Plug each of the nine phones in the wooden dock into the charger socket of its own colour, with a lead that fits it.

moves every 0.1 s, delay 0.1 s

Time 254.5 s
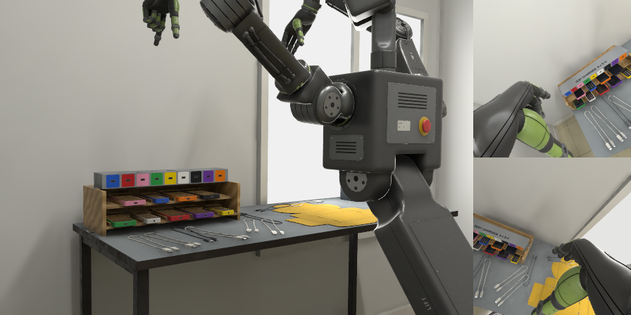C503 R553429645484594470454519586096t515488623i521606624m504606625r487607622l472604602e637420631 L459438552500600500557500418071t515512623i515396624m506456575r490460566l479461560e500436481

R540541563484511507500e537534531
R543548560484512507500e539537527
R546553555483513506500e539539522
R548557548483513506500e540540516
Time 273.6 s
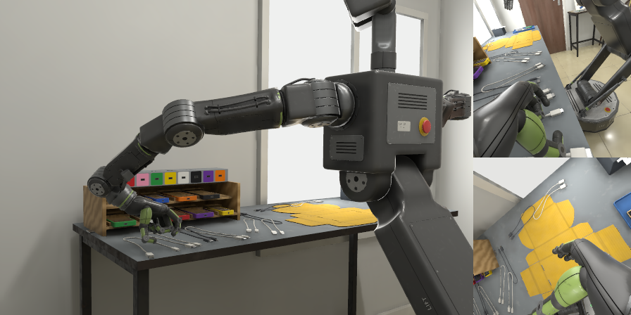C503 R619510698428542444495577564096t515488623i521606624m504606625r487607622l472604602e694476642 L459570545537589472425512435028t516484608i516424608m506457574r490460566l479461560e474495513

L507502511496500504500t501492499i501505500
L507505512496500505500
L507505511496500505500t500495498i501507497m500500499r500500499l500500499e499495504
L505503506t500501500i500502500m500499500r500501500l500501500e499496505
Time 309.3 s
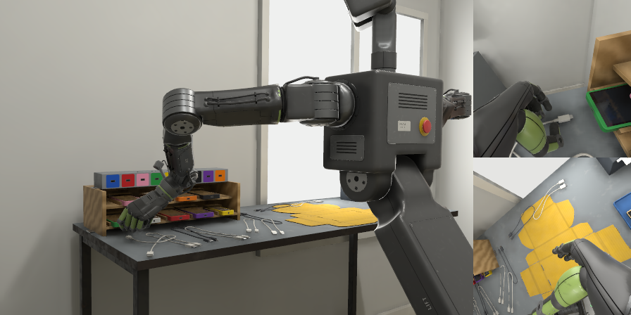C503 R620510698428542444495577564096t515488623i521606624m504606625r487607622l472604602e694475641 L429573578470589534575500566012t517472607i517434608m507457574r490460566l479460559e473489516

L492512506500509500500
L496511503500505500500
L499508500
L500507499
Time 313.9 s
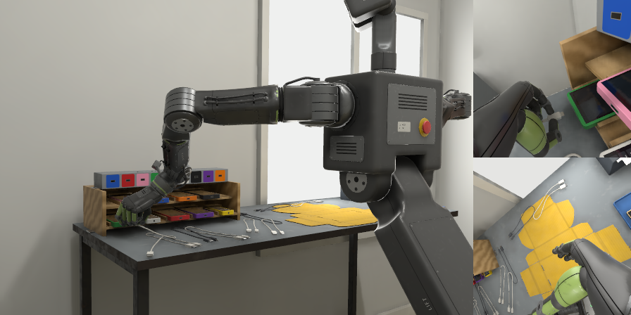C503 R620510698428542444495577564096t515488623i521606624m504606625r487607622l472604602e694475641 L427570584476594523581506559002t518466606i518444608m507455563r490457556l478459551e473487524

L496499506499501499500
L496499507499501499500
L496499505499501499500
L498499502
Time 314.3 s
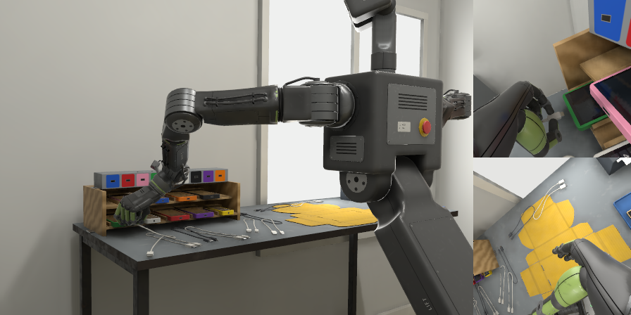C503 R620510698428542444495577564096t515488623i521606624m504606625r487607622l472604602e694475641 L425571586478595522582506557002t518466606i518444608m507455563r490457556l478459551e473488527

hold
L500499499
hold
hold
L500499500500501501500
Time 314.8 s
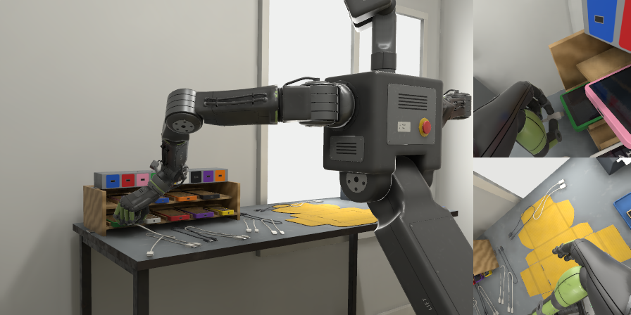C503 R620510698428542444495577564096t515488623i521606624m504606625r487607622l472604602e694475641 L425571587478595522582506557002t518466606i518444608m507455563r490457556l478459551e473488528

L499499500501501501500
L498499501
L498499501500500501500
L499499502499498502500
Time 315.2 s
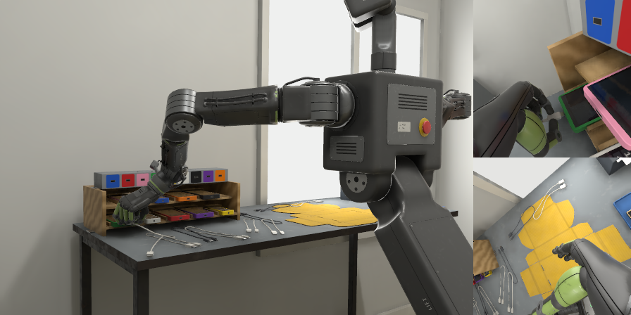C503 R620510698428542444495577564096t515488623i521606624m504606625r487607622l472604602e694475641 L424571587477595523582507556002t518466606i518444608m507455563r490457556l478459551e473488528

L499499503498496503500
L499499503500496501500i502508495
L499499503502496498500t502491495i502510494
L498499502502497498500t502489494i502512493
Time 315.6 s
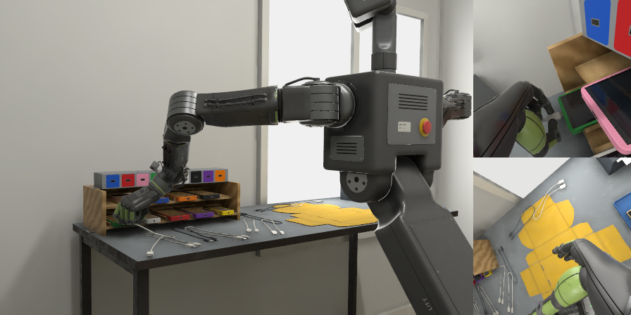C503 R620510698428542444494577564096t515488623i521606624m504606625r487607622l472604602e694475641 L424571588474594520579508561002t517466606i519443608m507455563r490457556l478459551e474489531

L499499502t503488493i503513492
Lt503487493i502514491
Lt503485492i501516490
Ll500499500
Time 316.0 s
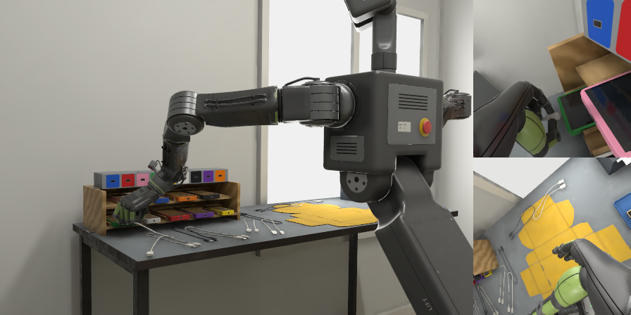C503 R620510698428542444494577564096t515488623i521606624m504606625r487607622l472604602e694475642 L423571588475595521578507562001t517465606i518443608m507455563r490457556l478459551e474489531

L499499501501500499500
L499499503502496497500
L498500505503492495500
L497501507503491494500t503484492i503517489
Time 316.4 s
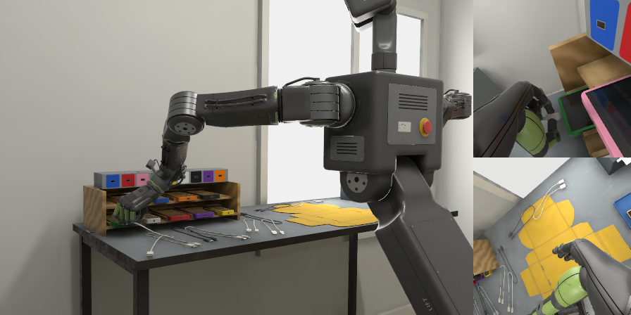C503 R620510698428542444494576564096t515488623i521606624m504606625r487607622l472604602e694475642 L423571588477595521575503566001t516465606i519443609m507455563r490457556l478458551e474489532

L496500507503491495500
L496500508503495496500
L495501508503498497500
hold
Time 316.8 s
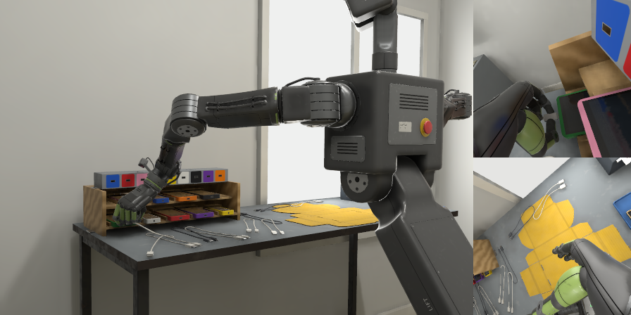C503 R620510698428542444494576564096t515488623i521606624m504606625r487607622l472604602e694475642 L423571590481596523568496573000t514464605i518443609m507455563r490457556l478458551e475490535

hold
hold
L499499502499506503500
L501499499497511506500
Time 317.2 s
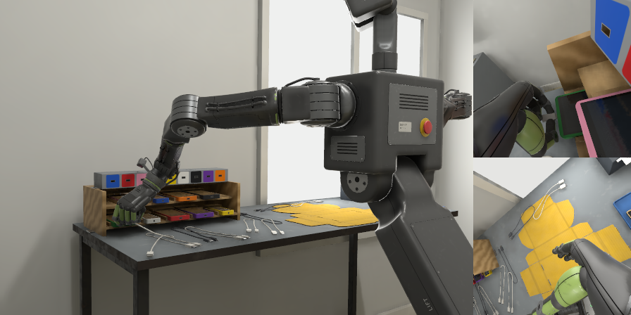C503 R620510698428542444494576564096t515488623i521606624m504606625r487607622l472604602e694475642 L423571590482595523568495573000t514464605i518444609m507455563r490457556l478458551e475490535

L501499498496512507500
L501499498497511506500
L501498499498507504500t503489495i502511493m500500503r500501502l500501501
Lt502498499i500501497m500502507r500501504l501502505
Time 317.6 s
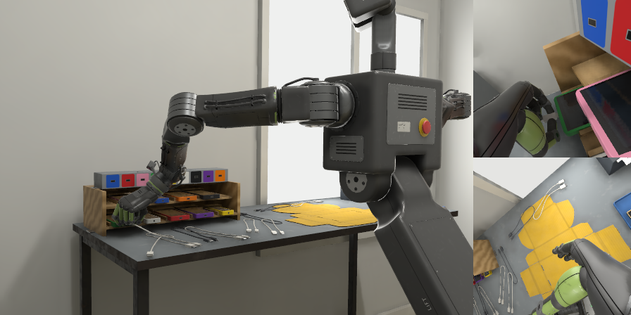C503 R619510698428542444495577564096t515488623i521606624m504606625r487607622l472604602e694475642 L423571589476595522579506561000t516465606i518444609m507455563r490457556l478458551e474489532

L501499500500500500500t501505502i499493499m500500508r500503508
Lt501506502i499492499m500500507r500501505l500501503
L500499499t501506502i499493500m499500505l500500502
L500499498t501502499i500497500r500500502l500500502
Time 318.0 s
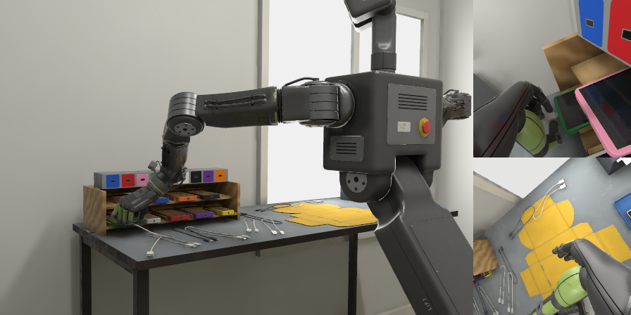C503 R620510698428542444495577564096t515488623i521606624m504606625r487607622l472604602e694475641 L423571590476595522580506560008t517470607i518437608m507456572r490459563l478460556e474489532

Lt500500499
Li500501500r500500502l500500502
L501499497500501500500r500500502
L503499494500502500500
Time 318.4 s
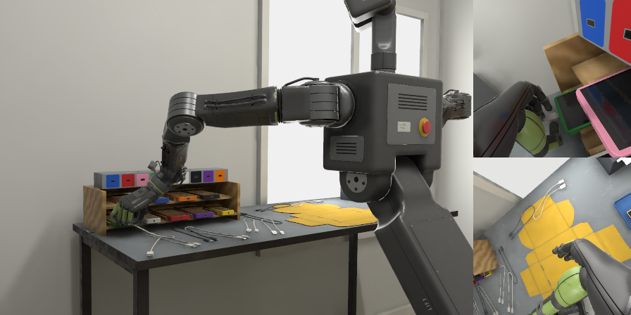C503 R620510698428542444495577564096t515488623i521606624m504606625r487607622l472604602e694475641 L423571589476595522580506560010t517471607i518435608m506457574r490459565l478460558e474489531

L507500488500503500500l501501501
L509500485500504500500
L506500490
L502499496
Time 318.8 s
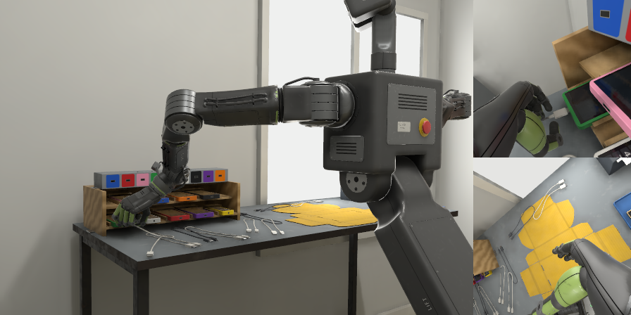C503 R620510698428542444494576564096t515488623i521606624m504606625r487607622l472604602e694475641 L426571585477595523583507556009t517470607i518435608m506457574r490459566l479461559e473488525

hold
Lt500496500i500504500
Lt501496498i501504498r500500499
Lt500497500i500503500r500501500
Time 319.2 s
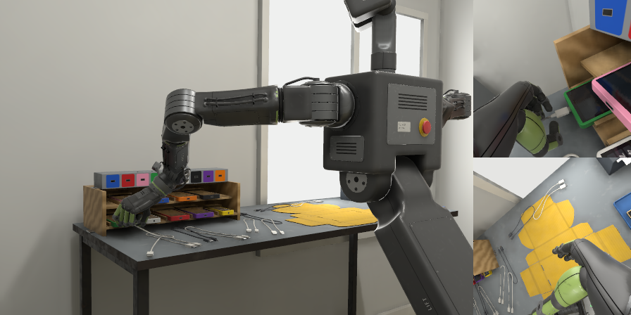C503 R620510698428542444495577564096t515488623i521606624m504606625r487607622l472604602e694475641 L426571585477595523583507556007t517469607i518437608m506457574r490459566l479461559e473488525

Lt501496498i501504498m500499500r500500499l500500499
Lt500500501i500501501m500499501r500500501l500500501
Lt500497498i501505498m500500499r500500499l500500499
Lt500502501i500499501m500500501r500500501l500500501
hold
